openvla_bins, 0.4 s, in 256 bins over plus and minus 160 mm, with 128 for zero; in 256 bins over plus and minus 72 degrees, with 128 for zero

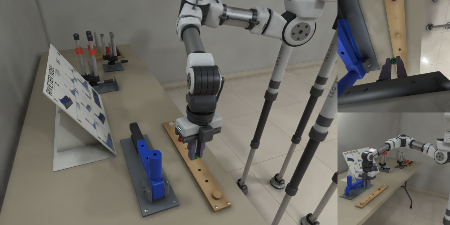R 75 115 634, -2 84 55, 91 -22 37, 15. Base. Camera 1293, 2 -84 -55

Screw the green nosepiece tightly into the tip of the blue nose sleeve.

87 99 75 129 61 84 18 128 128 128
